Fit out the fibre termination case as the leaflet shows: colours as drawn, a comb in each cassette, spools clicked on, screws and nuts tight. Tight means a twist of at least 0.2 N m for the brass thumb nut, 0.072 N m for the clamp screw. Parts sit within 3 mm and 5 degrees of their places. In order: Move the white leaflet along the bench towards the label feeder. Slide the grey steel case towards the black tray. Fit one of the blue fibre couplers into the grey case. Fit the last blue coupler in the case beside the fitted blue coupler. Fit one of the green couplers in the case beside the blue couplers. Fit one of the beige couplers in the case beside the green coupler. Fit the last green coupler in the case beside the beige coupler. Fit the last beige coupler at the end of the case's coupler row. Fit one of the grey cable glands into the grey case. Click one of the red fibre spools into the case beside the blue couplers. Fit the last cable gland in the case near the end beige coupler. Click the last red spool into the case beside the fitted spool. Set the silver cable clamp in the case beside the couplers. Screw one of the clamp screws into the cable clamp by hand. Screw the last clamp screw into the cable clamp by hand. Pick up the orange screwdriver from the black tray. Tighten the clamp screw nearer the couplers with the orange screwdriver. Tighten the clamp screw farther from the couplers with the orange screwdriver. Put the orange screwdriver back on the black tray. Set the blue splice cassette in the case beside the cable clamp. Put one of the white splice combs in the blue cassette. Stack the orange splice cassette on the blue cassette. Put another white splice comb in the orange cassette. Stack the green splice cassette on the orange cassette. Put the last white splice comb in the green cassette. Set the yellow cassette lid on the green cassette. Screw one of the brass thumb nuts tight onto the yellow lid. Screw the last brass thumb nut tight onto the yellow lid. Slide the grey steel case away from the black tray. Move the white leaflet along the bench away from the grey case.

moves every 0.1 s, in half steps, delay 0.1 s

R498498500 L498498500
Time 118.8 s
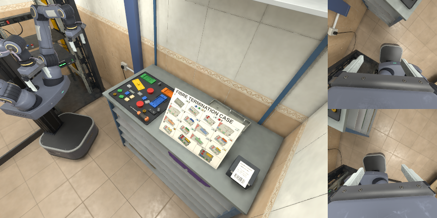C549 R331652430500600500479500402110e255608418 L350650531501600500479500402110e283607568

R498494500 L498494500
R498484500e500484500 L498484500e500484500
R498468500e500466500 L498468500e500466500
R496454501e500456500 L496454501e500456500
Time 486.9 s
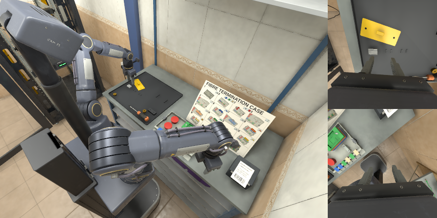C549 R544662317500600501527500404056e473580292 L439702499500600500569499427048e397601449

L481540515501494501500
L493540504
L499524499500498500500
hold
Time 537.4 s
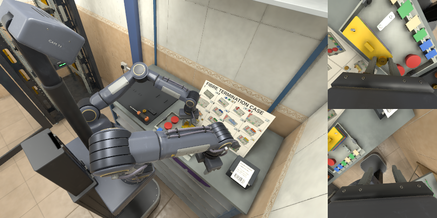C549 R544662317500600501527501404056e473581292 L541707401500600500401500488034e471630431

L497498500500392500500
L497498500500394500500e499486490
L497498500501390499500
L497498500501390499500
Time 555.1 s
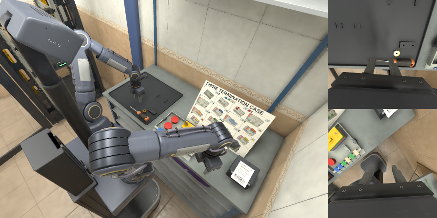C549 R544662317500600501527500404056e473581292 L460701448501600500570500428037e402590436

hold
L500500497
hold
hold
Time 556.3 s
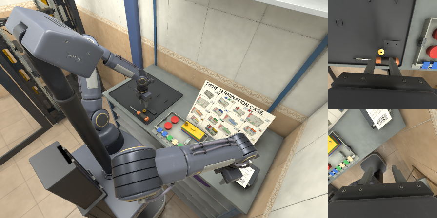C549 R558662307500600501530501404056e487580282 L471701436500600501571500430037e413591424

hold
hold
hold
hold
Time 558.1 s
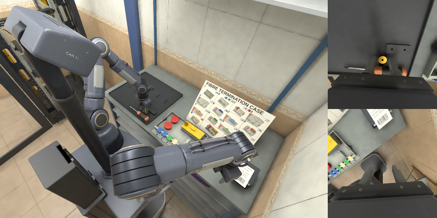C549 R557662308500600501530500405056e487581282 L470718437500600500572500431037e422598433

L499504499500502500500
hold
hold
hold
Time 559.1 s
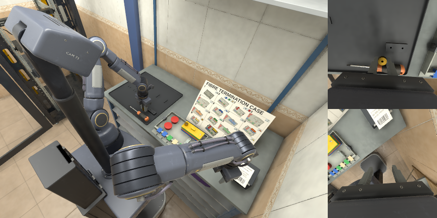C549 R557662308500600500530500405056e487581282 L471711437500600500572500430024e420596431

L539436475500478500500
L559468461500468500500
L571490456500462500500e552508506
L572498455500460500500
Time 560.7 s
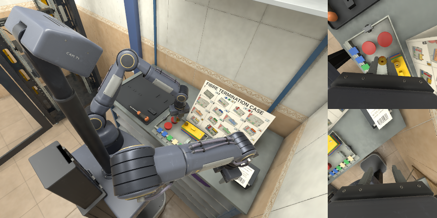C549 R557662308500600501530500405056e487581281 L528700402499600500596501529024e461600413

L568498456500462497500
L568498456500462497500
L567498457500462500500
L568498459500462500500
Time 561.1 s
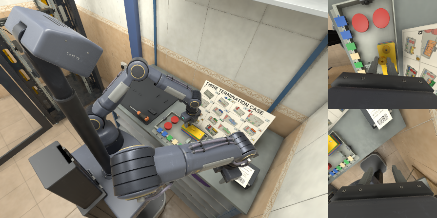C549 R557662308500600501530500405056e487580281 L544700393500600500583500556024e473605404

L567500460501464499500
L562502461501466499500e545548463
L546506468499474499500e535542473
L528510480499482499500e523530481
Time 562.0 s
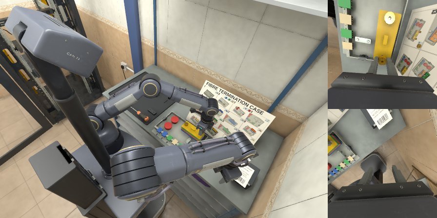C549 R557662308500600501530501405056e487581281 L561702383500600500561500579024e487619392

hold
hold
L496498501
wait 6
L497500500
L496504498501498499500
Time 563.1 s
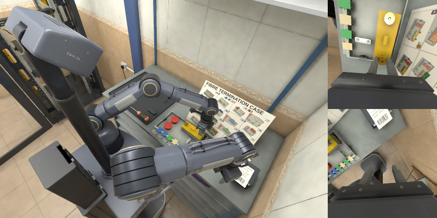C549 R557662308500600501530501405056e487581281 L561702383500600500561500579024e487618392

L496506498
L497506500
L497508500
L497508500
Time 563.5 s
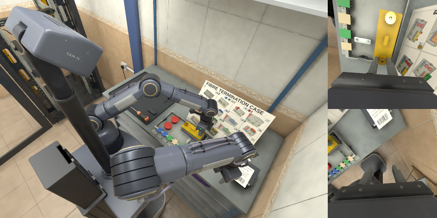C549 R557662308500600501530501405056e487581281 L561704383500600500560499580024e487618392

L497508500
L497508500
L497506500
hold
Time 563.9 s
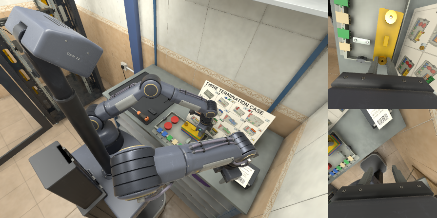C549 R557662308500600501530501405056e487581281 L561706383500600500560499580023e488619391

hold
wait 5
L496498501500546500500
L496498501500594500500
L496498501500610500500
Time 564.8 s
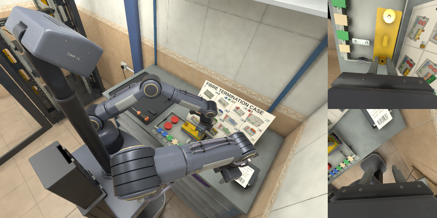C549 R557662308500600501530501405056e487581281 L561706383500600500571499571023e488620392

L496498501500612500500
L496498501499612501500
L496498501499610501500e503518524
L496498501500610500500
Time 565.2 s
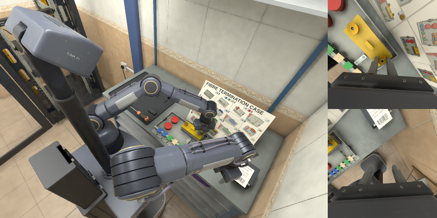C549 R557662308500600501530501405056e487581281 L561706382501600500600499495023e488621396

L496498501500606500500
L497498500499580501500
L497498500500554500500
L497498500500540500500
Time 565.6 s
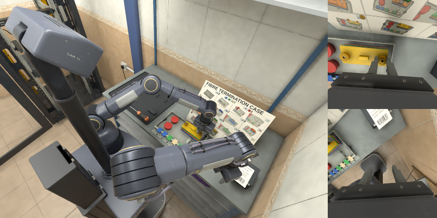C549 R557662308500600501530501405056e487581281 L560706382501600500571500429023e488624401

L497498500500536500500
L497498500500536500500
L497498500500542500500
L497498500500568500500e502514514
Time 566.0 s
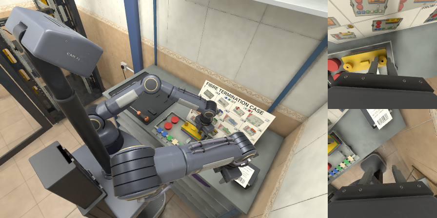C549 R557662308500600501530501405056e487581281 L560706383501600500548500412023e488625402

L497498500500594500500
L497498500500610500500
L497498500500612500500
L497498500500610500500
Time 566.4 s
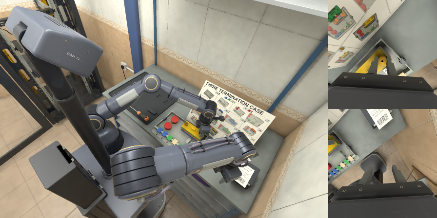C549 R557662308500600501530501405056e487581281 L560706383501600500485500401023e488627405

L497498500500612500500e504520516
L497498500500612500500
L497498500500606500500
L497498500501580501500
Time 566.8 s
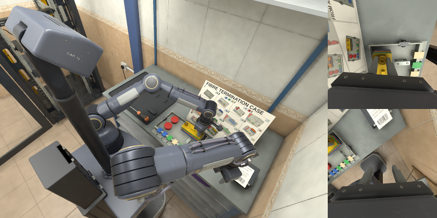C549 R557662308500600501530501405056e487581281 L561706383501600500417501445023e488631408

L497498500501554501500
L497498500500540500500
L497498500500536500500
L497498500499538501500
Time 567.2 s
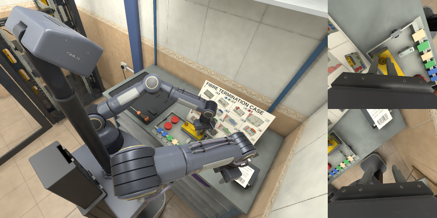C549 R557662308500600501530501405056e487581281 L561706383501600500401501488023e488632409

L497498500499542501500
L497500500499566501500e501514507
L497500500499594501500
L497500500499610501500
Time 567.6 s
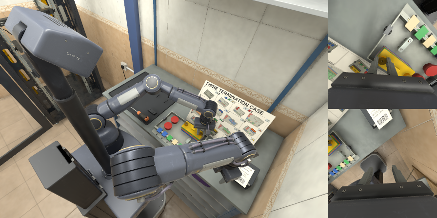C549 R557662308500600501530501405056e487580281 L561706383500600500403500525023e488633410

L497500500500604500511e500516508
L497500500500564500500
L496500501500524500500
L496500501500504500500
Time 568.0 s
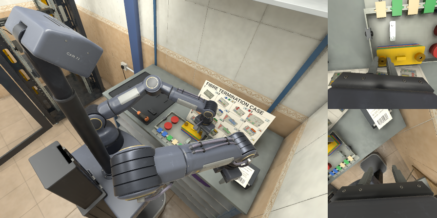C549 R557662308500600501530501405056e487581281 L561706383501600500441500581024e489636411

L497498500
L497498500500500500500
L497498500500494500500
L497498500500456500500
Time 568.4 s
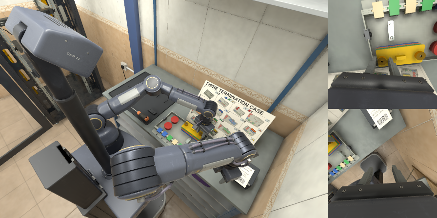C549 R557662308500600501530501405056e487581281 L561706383500600500442500582034e488636412

L497496500500416500500
L497496500500396500500
L496498498501392499500e500492494
L496500498501390499500
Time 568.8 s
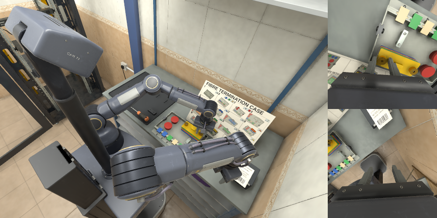C549 R557662308500600501530501405056e487581281 L561706383500600500406500533034e488634410

L497498500500392500500
L497498500500394500500
L497498500500392500500
L496498498500392500500
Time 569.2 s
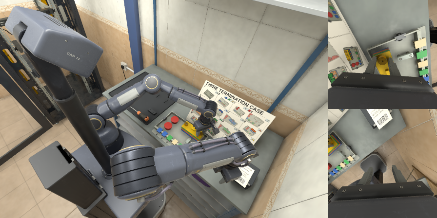C549 R557662308500600501530501405056e487581281 L560706383500600500411500455034e488631408

L497498500500390500500e499490490
L499498499501392499500
L499498499501392499500
L497498500500392500500
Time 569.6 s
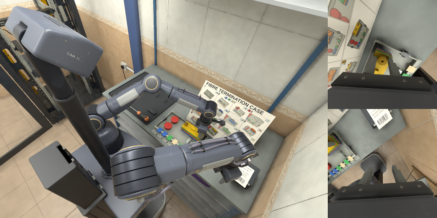C549 R557662308500600501530500405056e487581281 L561706383500600500472501404034e488628406

L497498500500394500500e500492489
L497498500500392500500
L497498500501392499500
L497498500501392499500
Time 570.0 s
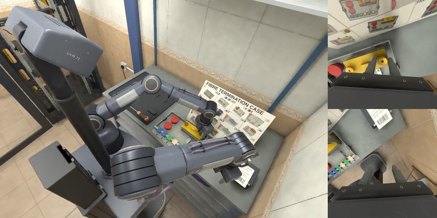C549 R557662308500600501530500405056e487581281 L561706383500600500550500413034e488626403

L497498500500394500500
L497498500500394500500e501494486
L499498499501392499500
L497498500501392499500
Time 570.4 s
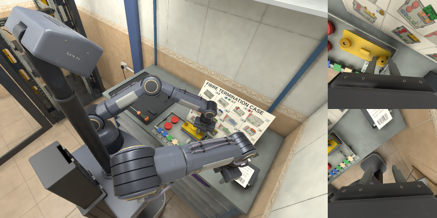C549 R557662308500600501530501405056e487581281 L561706383500600500597500476034e488623399

L497498500499394499500
L497498500499392499500
L497498500500394500500
L497498500501394499500e502494482
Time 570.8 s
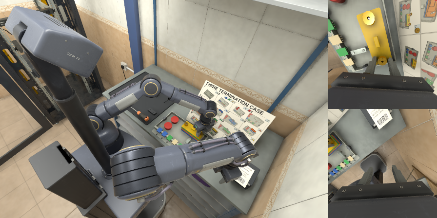C549 R557662308500600501530500405056e487581281 L561706383500600500585500553034e488621394

L499498499501400499500
L497498500500436500500
L497498500500476500480
L499498501500498500500
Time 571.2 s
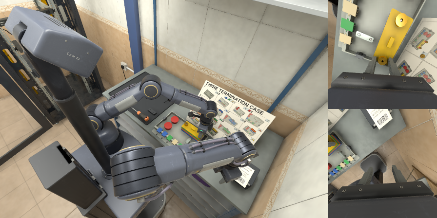C549 R557662308500600501530501405056e487581281 L561706383500600500541500591034e488619390

L497498500
hold
hold
L497498500
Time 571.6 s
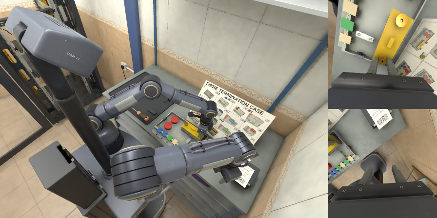C549 R557662308500600501530501405056e487581281 L561706383500600500541500591025e488619390

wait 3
L497498500500546500500
L497498500500590500500
L497498500500606500500
L497498500500606500500
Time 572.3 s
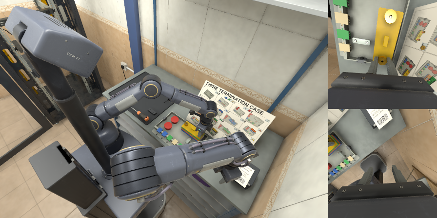C549 R557662308500600501530501405056e487581281 L561706383500600500562500579025e488620392

L497498500500608500500e500512527
L497498500499608501500
L497498500499608501500
L497498500500608500500
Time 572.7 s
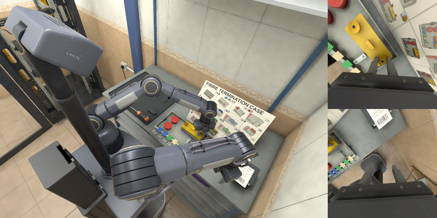C549 R557662308500600501530501405056e487580281 L561706383500600501600500501025e488622397

L497498500499608501500
L497498500499606501500
L497498500500606500500
L497498500500608500500e501518521
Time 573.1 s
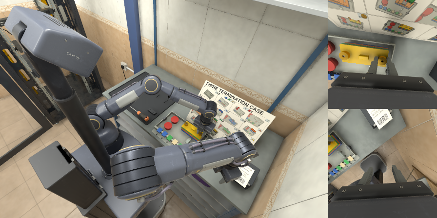C549 R557662308500600501530501405056e487580281 L561706383500600500570500429025e488624401

L497498500500606500500
L497498500500608500500
L497498500499606501500
L497498500499606501500
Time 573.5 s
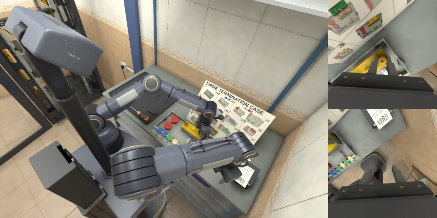C549 R557662308500600501530501405056e487581281 L561706383501600500496500400025e488627405

L497498500500610500500
L497498500499610501500e501520516
L497500500499606501500
L497500500499608501500
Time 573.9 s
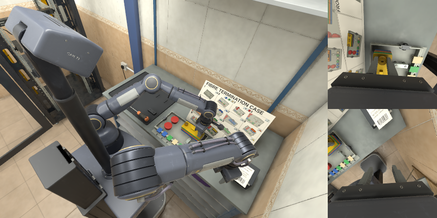C549 R557662308500600501530501405056e487581281 L561706383500600501426501433025e488630407

L497500500499606501500
L497500500499608501500
L497500500499610501500e502520511
L497500500499608501500
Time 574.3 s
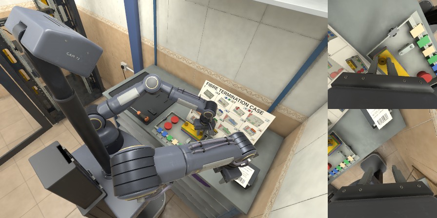C549 R557662308500600501530501405056e487581281 L561706383501600500400501507024e488633409

L497500500499608501500
L497500500500602500510
L497500500500564500500
L496500501500516500500
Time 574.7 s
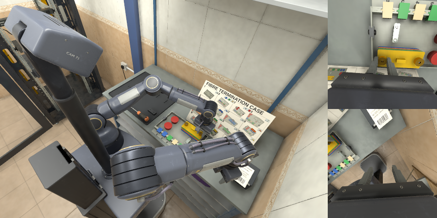C549 R557662308500600501530501405056e487580282 L561706383501600500435500576024e489636411

L496500501500460500500e501502499
L496500501500414500500
L497496500500396500500
L497496500501390499500
